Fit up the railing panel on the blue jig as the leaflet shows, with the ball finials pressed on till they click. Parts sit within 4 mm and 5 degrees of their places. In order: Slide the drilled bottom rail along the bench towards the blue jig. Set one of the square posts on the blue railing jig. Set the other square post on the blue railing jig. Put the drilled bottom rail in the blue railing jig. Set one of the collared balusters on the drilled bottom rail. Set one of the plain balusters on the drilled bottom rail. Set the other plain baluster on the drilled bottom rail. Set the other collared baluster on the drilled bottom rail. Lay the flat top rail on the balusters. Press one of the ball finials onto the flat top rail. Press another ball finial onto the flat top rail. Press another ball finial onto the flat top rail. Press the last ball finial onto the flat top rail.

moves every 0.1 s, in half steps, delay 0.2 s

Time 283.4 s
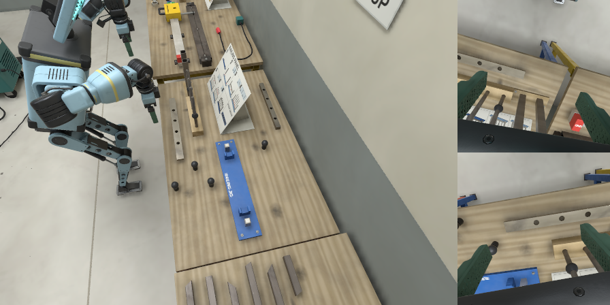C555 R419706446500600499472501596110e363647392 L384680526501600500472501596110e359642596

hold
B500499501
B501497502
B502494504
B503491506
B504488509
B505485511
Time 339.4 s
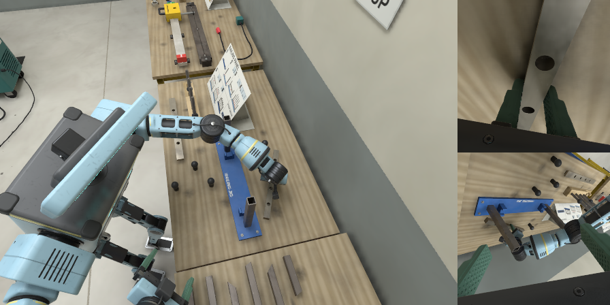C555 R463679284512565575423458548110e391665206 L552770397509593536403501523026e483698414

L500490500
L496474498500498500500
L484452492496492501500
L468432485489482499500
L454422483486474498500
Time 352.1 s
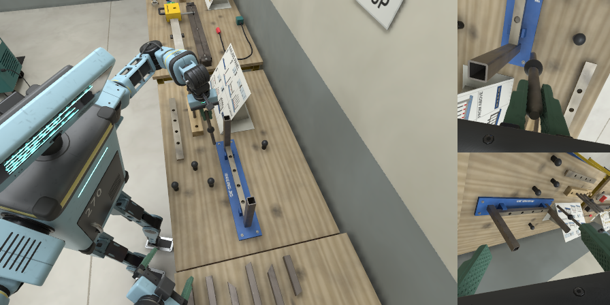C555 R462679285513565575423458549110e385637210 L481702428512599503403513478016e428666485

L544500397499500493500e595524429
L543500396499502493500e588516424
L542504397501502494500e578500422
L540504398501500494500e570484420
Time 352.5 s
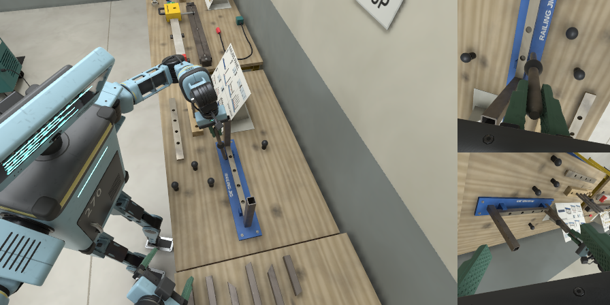C555 R463679285513565575423458549110e386637210 L491702405518598503404518478016e450671469

L538504402501500494500e560478423
L532506417e547490430
L523504439e531498448
L513502465499500498500
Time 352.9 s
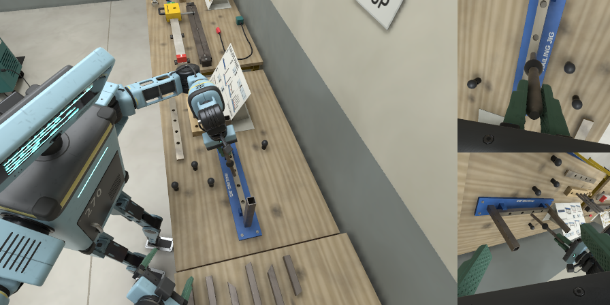C555 R463679285513565575423458549110e385637210 L500703384520598504405521479016e463669452

hold
L500498500
hold
hold
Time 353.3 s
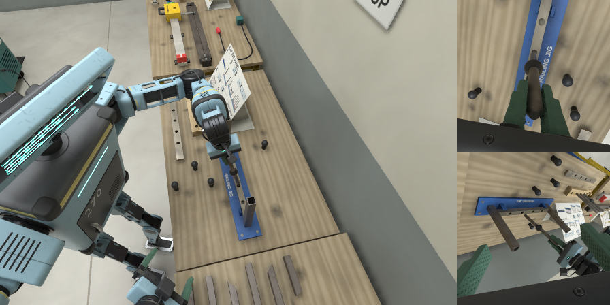C555 R463679285513565575423458549110e385637210 L502704380521598503405521479016e465669448

L501508502499500498500
L504520502498500497500
L502522503
L501514502
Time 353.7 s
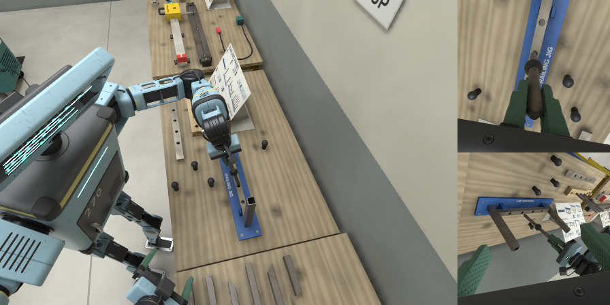C555 R463679285513565575423458549110e385637210 L502707380522598502405522478016e465670449

L499508498
L499504498500500500500
L506500501499500506500
L516498505497500512500
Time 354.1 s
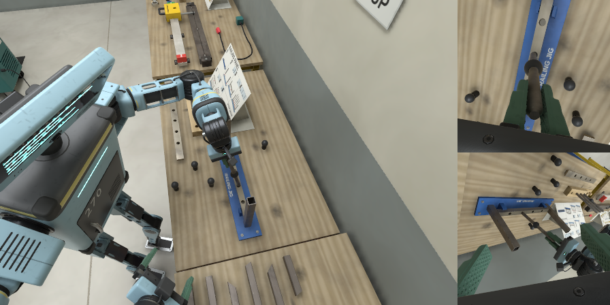C555 R463679285513565575423458549110e385637210 L502710380522598502405522478016e464672449

L528498506495500516500
L533500507496500518500
L533502507496500518500
L529506505497500515500
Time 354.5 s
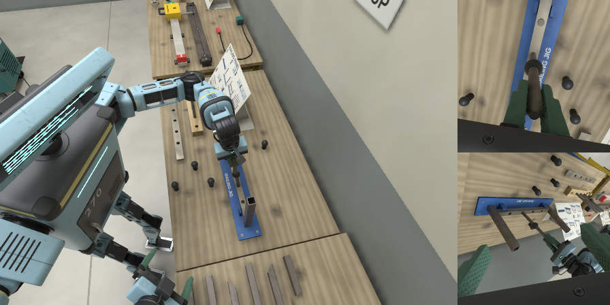C555 R463679285513565575423458549110e385637210 L508710382509600499403509478016e466672447

L518510504
L507512502
L501508502
hold
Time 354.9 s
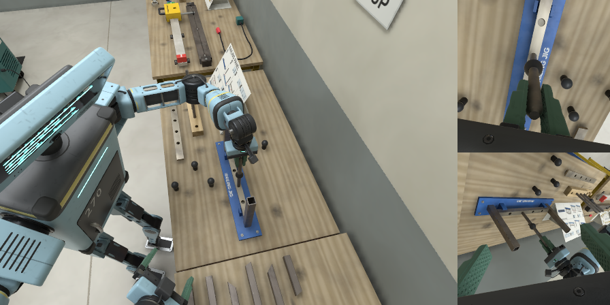C555 R462679285513565575423458549110e385637210 L512713382501600498402501478016e467673444

hold
hold
L501502502502500499530
hold
hold
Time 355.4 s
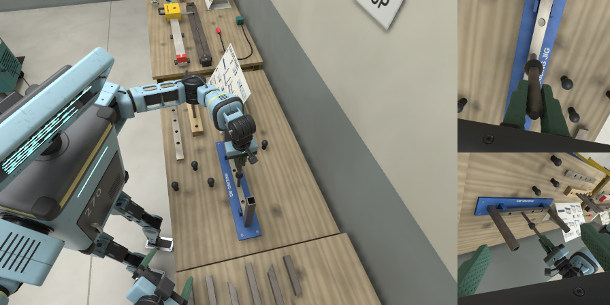C555 R462679285513565575423458549110e385637210 L512713383501600498402501478018e467673445

hold
hold
hold
L500488500
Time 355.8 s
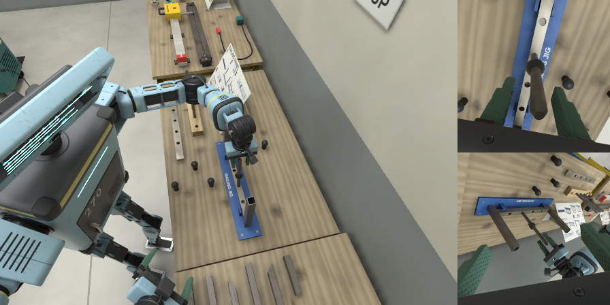C555 R462679285513565575423458549110e385637210 L512713383502600498402501478046e467673445

L500470500
L496458508
L488460524
L478462547
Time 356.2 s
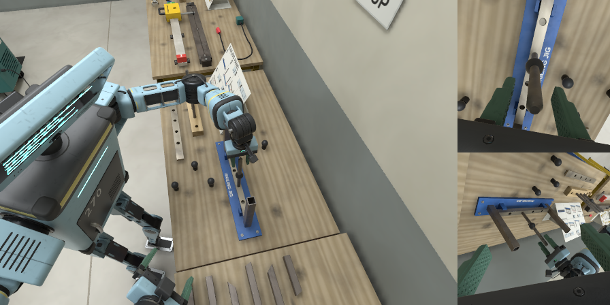C555 R462679285513565575423458549110e385637210 L511708383502600498402501478046e467670445

L468462570e466466567
L461464586e454464578
L455468593
L454474594
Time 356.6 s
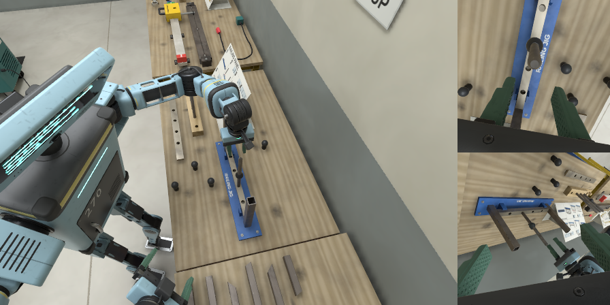C555 R463679285513565575423458549110e386638210 L506701395502600498403502478046e460665458

L454482594501500502500
L451490594
L451494594
L451498594
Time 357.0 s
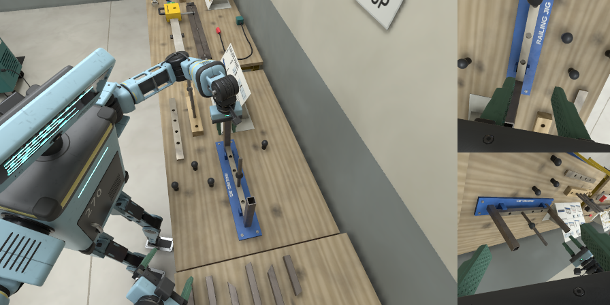C555 R462679285513565575423458549110e385638210 L496696415502600498402502478046e445663474

L448504593
L448510593
L448512593501500502500
L450514592
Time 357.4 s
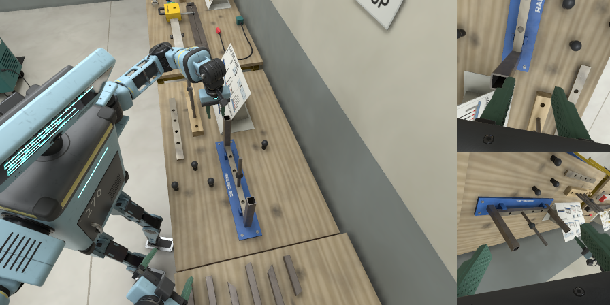C555 R462679285513565575423458549110e385638210 L483696439502600499402502478046e425663486

L450516592
L449516590
L449516590501500502500
L450518592
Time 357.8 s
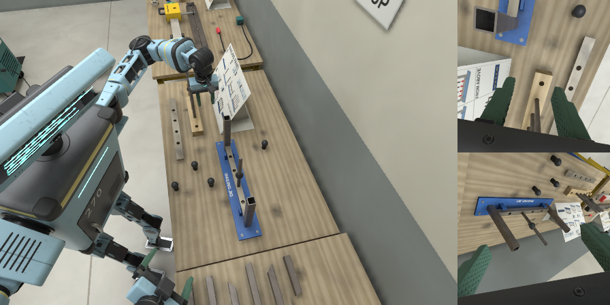C555 R462679285513565575423458549110e385638210 L473699456501600499402501478046e403660493

L450518592e420494501
L451516591
L456514587
L462512572
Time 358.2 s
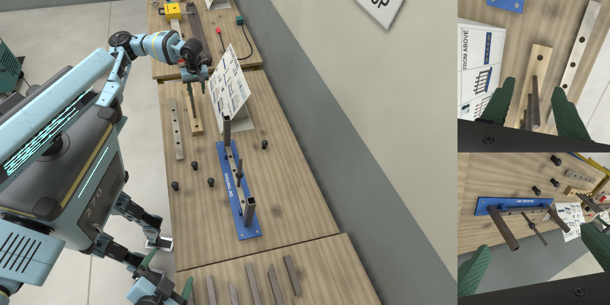C555 R462679285513565575423458549110e385637210 L461703477501600499402501478046e385658493

L472508552
L485504532
L493502513
hold
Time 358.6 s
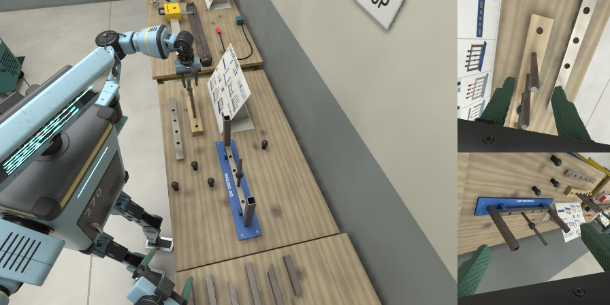C555 R462679285513565575423458549110e385638210 L454705491501600499402501478046e377657492

hold
hold
L502520499
L502542499e500508500
L502554499e498510501
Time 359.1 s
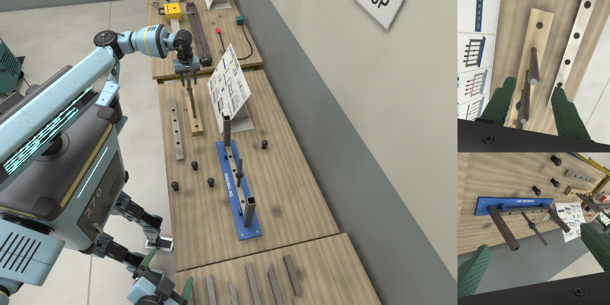C555 R462679285513565575423458549110e385637210 L453706491501600500402501478046e377656492

L500558497
L500552500
R500504500500500500500 L500542500
L500520500
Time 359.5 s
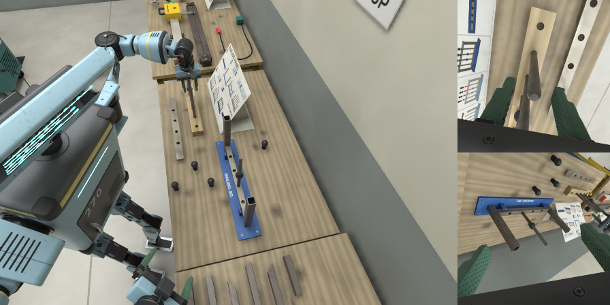C555 R462679285513565575423458549110e385637210 L454719491500600500402500478046e377658492

hold
hold
L500500500
L500500500500500500460
